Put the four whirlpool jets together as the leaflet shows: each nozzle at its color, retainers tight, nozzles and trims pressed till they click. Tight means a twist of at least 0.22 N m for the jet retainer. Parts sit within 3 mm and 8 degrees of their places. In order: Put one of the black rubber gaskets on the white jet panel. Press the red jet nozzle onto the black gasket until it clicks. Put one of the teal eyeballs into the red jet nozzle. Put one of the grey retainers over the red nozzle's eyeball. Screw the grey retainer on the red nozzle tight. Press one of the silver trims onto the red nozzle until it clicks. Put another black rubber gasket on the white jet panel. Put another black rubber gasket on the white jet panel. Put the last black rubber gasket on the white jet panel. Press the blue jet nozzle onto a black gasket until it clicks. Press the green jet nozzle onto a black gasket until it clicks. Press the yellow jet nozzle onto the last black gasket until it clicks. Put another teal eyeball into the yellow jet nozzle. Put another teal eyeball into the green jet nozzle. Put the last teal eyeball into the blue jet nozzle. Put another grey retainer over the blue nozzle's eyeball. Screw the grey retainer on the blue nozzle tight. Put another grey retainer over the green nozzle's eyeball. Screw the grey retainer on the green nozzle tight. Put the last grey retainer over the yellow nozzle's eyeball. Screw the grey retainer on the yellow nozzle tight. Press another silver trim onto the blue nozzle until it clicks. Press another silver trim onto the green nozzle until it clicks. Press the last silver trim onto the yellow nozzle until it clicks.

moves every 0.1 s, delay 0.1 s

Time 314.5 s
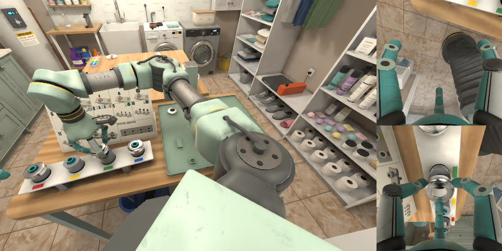C545 R421607326500600500470500404054t500465646i531517646m470518646e484553358 L391574268500600500551500586142t500582647i571459647m429459647e384524199 E441545

hold
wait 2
R503499500
R505500500
R507500501i480488492m518488493
R508501501
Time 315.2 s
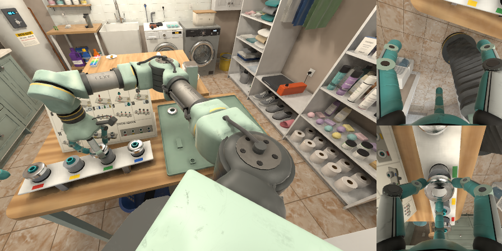C545 R422607326500600500470500404054t500465646i531517646m470518646e484554358 L391574268500600500551500586142t500582647i571459647m429459647e384524198 E441545

R508501501
R506503500
R503505499
R502506499
R501506499
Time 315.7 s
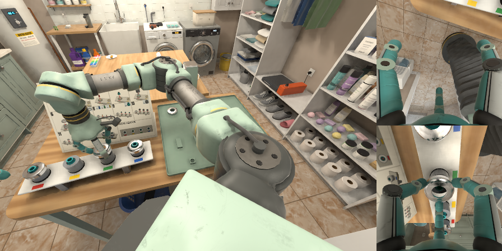C545 R424608327500600500470500405054t500465646i531517646m470518646e486555359 L391574268500600500551500586142t500582647i571459647m429459647e384524198 E441545

R501506499
R501506499
R501506499
R501506499
R501506499
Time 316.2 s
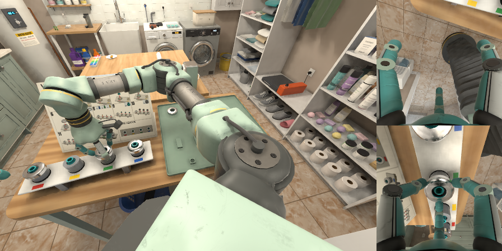C545 R424611327500600500470500404054t500465646i531517646m470518646e486557359 L391574268500600500551500586142t500582647i571459647m429459647e384524198 E441545

R500506499
R500505499
R500503499
R501501499
R500498499
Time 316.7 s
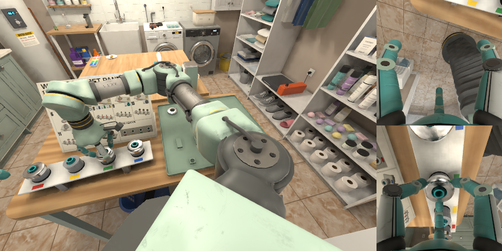C545 R424613327500600500470500404054t500465646i531517646m470517646e486558359 L391574268500600500551500586142t500582647i571459647m429459647e384524199 E441545

R500496500
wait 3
R500497499t500510497i486492495m512492496
R500498499t500502499i497498499m503498499
Rt500499500i501500500m499500500
Rt500498500i502501500m498501500
R501499499t500497500i502502500m497502500
Rt500495500i504503500m495503500
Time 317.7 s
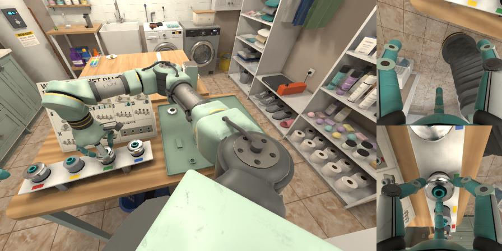C545 R424613327500600500470500405058t500463646i533518646m469518646e486558359 L391574268500600500551500586142t500582647i571459647m429459647e384524198 E441545

R501498499t500494500i505503500m494503500
R501496499i503502500
R501488499
R503480501i501501500
R510472510
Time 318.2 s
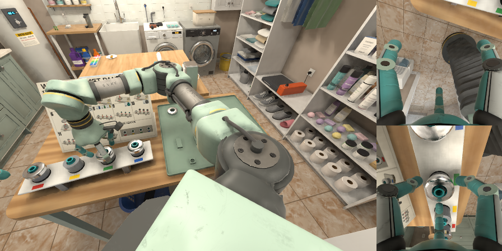C545 R424612327500600500470500405071t500456646i537521646m463522646e486557359 L391574268500600500551500586142t500582647i571459647m429459647e384524198 E441545

R519469521
R531474534
R540482542
R548490546
R553494545
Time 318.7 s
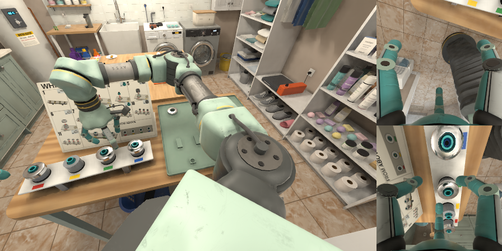C545 R434602338500600500470500404072t500456646i538522646m462522646e502550365 L391574268500600500551500586142t500582647i571459647m429459647e384524198 E441545

R557496541
R559497536
R561500532
R563503528
R563507527
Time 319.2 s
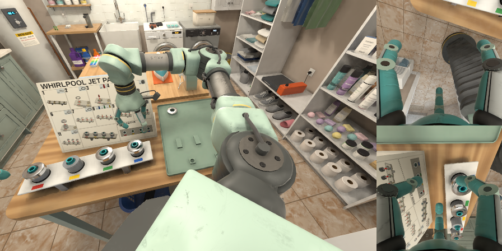C545 R454601353499600500470500405072t500456646i538522646m462522646e523550368 L391574268500600500551500586142t500582647i571459647m429459647e384524198 E441545

R563510528
R559512533
R554512539
R546513547
R536514553
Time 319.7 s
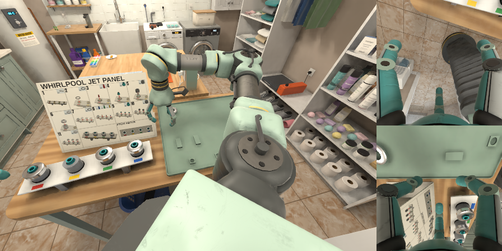C545 R479606366499600500470500404072t500456646i538522646m462522646e549552364 L391574268500600500551500586142t500582647i571459647m429459647e384524198 E441545

R523515559
R509516562
R496516563
R486517562e460502512
R480517559e451502513
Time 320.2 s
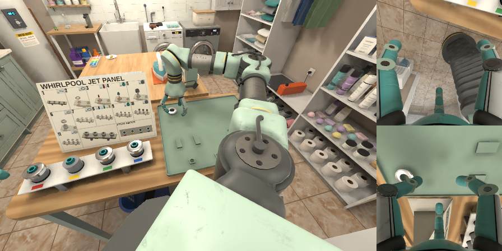C545 R487613393500600499470499404072t500456646i538522646m462522646e550554364 L391574268500600500551500586142t500582647i571459647m429459647e383524198 E441545

R478515554
R480512543
R485508532
R491504518
hold
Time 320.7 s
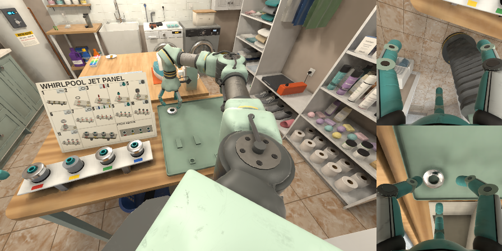C545 R480619411500600499470499404072t500456646i538522646m462522646e536554367 L391574268500600500551500586142t500582647i571459647m429459647e384524198 E441545

hold
R499498499
hold
hold
R499511498
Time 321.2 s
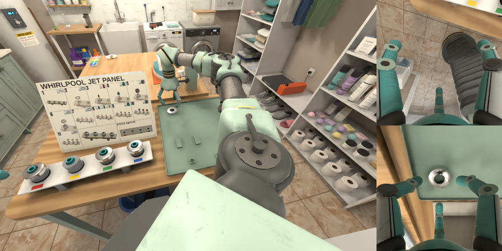C545 R479620413500600500470500404072t500456646i538522646m462522646e533555367 L391574268500600500551500586142t500582647i571459647m429459647e384524198 E441545

R499524498
R499533498
R500533498t500504500i496498500m503498500
R500526499m504498500
R501517499t500504500i496498500
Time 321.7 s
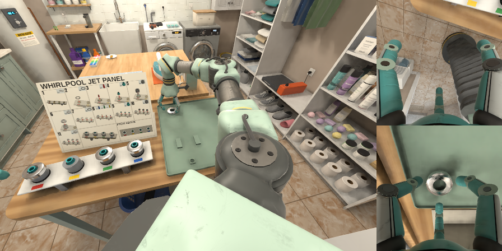C545 R478630413500600500470500404068t500458646i537521646m464521646e531559367 L391574268500600500551500586142t500582647i571459647m429459647e384524198 E441545

R500509498t500504500i496498500m504498500
R500504498t500504500i496498500
Rt500504500i496498500m503498500
Rt500504500i496498500m503498500
Rt500499500i500499500m503498500
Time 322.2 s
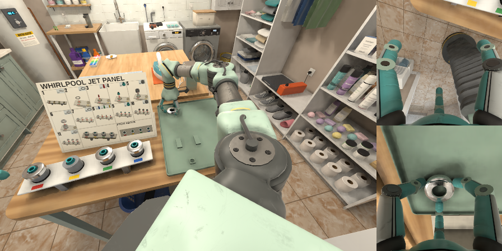C545 R478634414500600500470500405057t500464646i531518647m468518646e531561367 L391574268500600500551500586142t500582647i571459647m429459647e384524198 E441545

R501499498t500499500i500499500m499500500
Rt500506499i492495498m507496499
Rt500514496i483491494m515491495
R501493499t500518495i478488492m521488492
R501483499t500516495
R503471492i480488492
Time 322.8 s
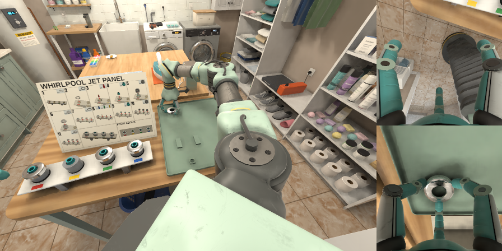C545 R478633413500600500470500404053t500466646i529517646m470517646e531561367 L391574268500600500551500586142t500582647i571459647m429459647e384524198 E441545

R507460481
R514458466
R520463451
R523470440
R521475434
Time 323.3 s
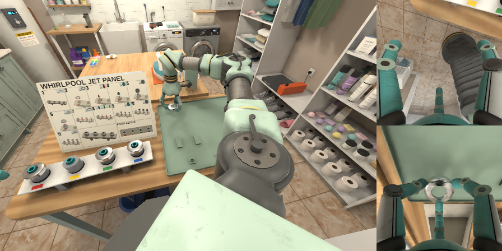C545 R483620403500600501470501404053t500466646i529517646m470517646e541555366 L391574268500600500551500586142t500582647i571459647m429459647e384524198 E441545

R515477431
R505478429
R491478431
R476479434
R462480442
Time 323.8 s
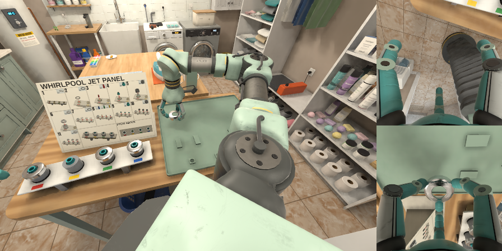C545 R485611376500600501470501405053t500466646i529517646m470517646e555553363 L391574268500600500551500586142t500582647i571459647m429459647e383524198 E441545

R450481450e448493513 Le500501503
R442481459
R437481467
R434482472
R433484475
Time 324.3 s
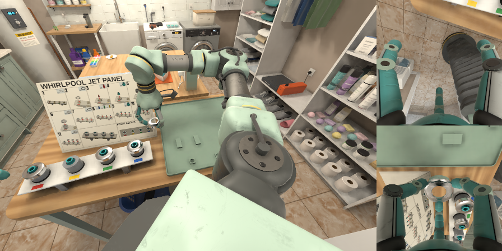C545 R464604358500600501470501405053t500466646i529517646m470517646e536551367 L391574268500600500551500586142t500582647i571459647m429459647e384524198 E441545

R432489474
R432494473
R432498471
R433500468
R435501465
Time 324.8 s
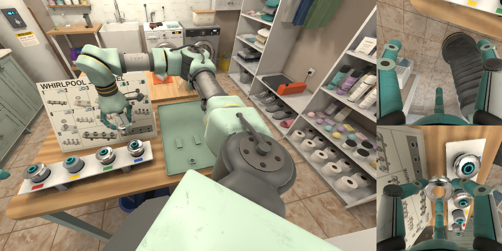C545 R436601348500600500470500405053t500466646i529517646m470517646e507549366 L391574268500600500551500586142t500582647i571459647m429459647e384524198 E441545

R437501461
R440502457
R442503454
R446506452
R449509452
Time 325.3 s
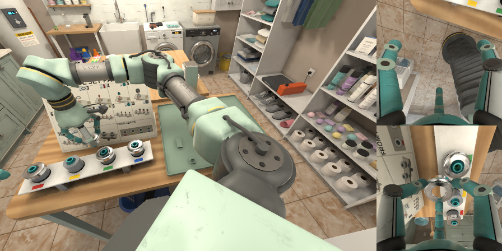C545 R411602333500600500470500405053t500466646i529517646m470517646e480549356 L391574268500600500551500586142t500582647i571459647m429459647e384524198 E441545

R457510457
R467509466
R479505478
R490502488
R497500495
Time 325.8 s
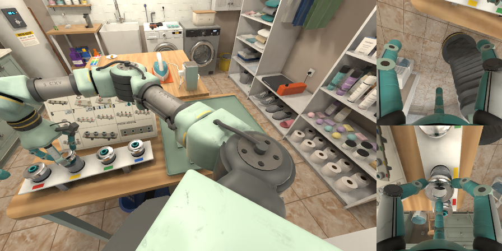C545 R395606318500600500470501405053t500466646i529517646m470517646e462551342 L391574268500600500551500586142t500582647i571459647m429459647e384524199 E441545

hold
hold
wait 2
R503499500
R506500501
R508501501
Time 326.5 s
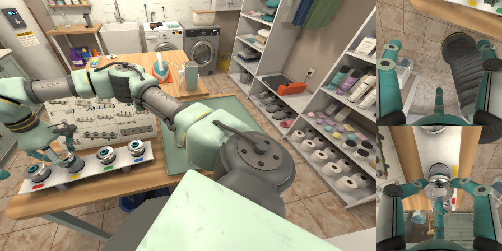C545 R395606318500600500470500404053t500466646i529517646m470517646e461552342 L391574268500600500551500586142t500582647i571459647m429459647e384524199 E441545

R508501501
R508501501
R507502500
R505504500
R503506500
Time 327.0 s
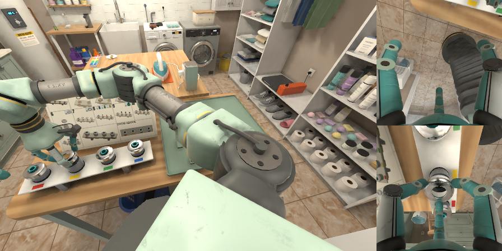C545 R398607318500600500470500404053t500466646i529517646m470517646e464552344 L391574268500600500551500586142t500582647i571459647m429459647e384524198 E441545

R502506499
R501506499
R501506499
R501506499i480490493
R501506499
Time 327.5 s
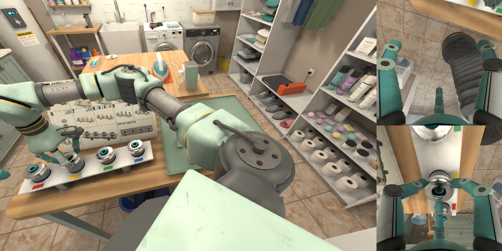C545 R398610318500600500470500404053t500466646i529517646m470517646e464554344 L391574268500600500551500586142t500582647i571459647m429459647e384524199 E441545

R501506499
R501507499
R501506500
R501504500
hold
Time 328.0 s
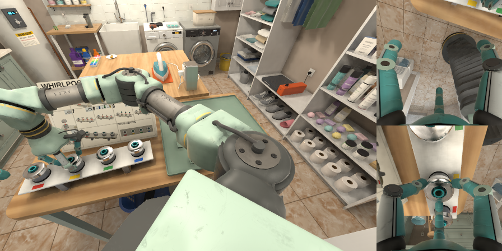C545 R398613318500600500470500404052t500466646i529517646m470517646e464556344 L391574268500600500551500586142t500582647i571459647m429459647e384524199 E441545

R501500500
R501497500
R501496500
hold
hold
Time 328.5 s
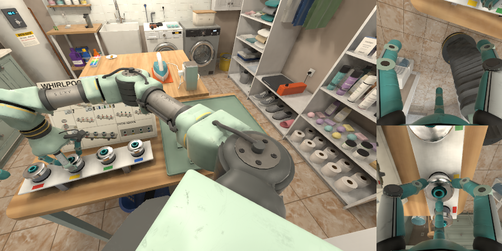C545 R398613318500600500470500404053t500466646i529517646m471517646e464556344 L391574268500600500551500586142t500582647i571459647m429459647e384524199 E441545

Ri481489493m519488493
R501498499t500507498i491495497m509494497
R501499499t500499500i500500501m500500501
Rt500498500i501501500m499501500
Rt500497500i502501500m498501500
Rt500497500i503502500m497502500
Rt500494500i507504500m494503500
Ri506503500
R501496500i503502500
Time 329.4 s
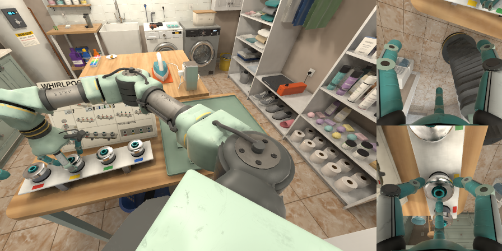C545 R398613318500600500470500405063t500461646i534520647m466520647e464556344 L391574268500600500551500586142t500582647i571459647m429459647e384524199 E441545

R501489499t500494500i505503500m494503500
R502479499
R507465497
R514454495
R525447492
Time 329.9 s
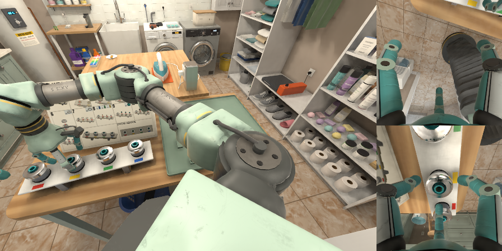C545 R398608318500600500470500404078t500453646i541524647m459523646e464553344 L391574268500600500551500586142t500582647i571459647m429459647e384524198 E441545

R534447489
R540450487
R540456487
R534465489
R526474492
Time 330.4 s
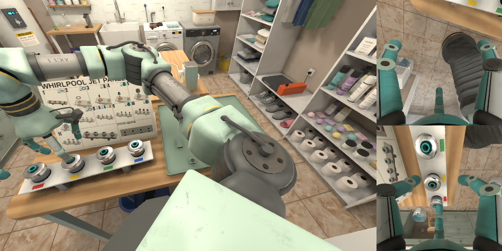C545 R412586314499600501470500404079t500453646i541524647m459524646e472539350 L391574268500600500551500586142t500582647i571459647m429459647e384524199 E441545

R515485494
R508492497
hold
hold
hold
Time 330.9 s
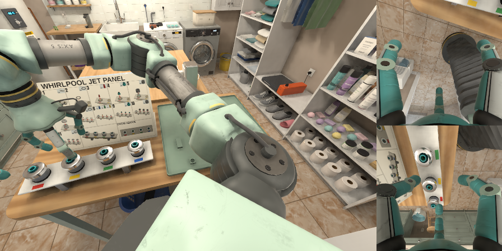C545 R417582312500600500470500405079t500453646i541524647m459524646e474537351 L391574268500600500551500586142t500582647i571459647m429459647e384524199 E441545

hold
hold
hold
hold
hold
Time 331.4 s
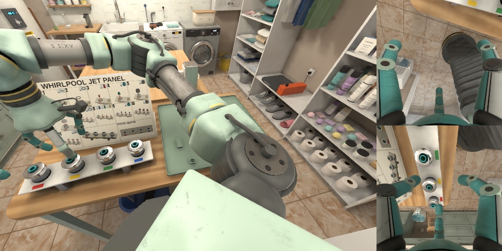C545 R417582312500600500470500405079t500453646i541524647m459524646e474537351 L391574268500600500551500586142t500582647i571459647m429459647e384524199 E441545

hold
hold
hold
hold
hold
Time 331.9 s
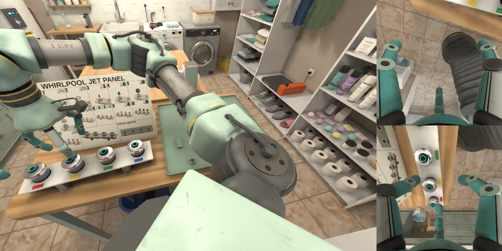C545 R417582312500600500470500405079t500453646i541524647m459524646e474537351 L391574268500600500551500586142t500582647i571459647m429459647e384524199 E441545

done
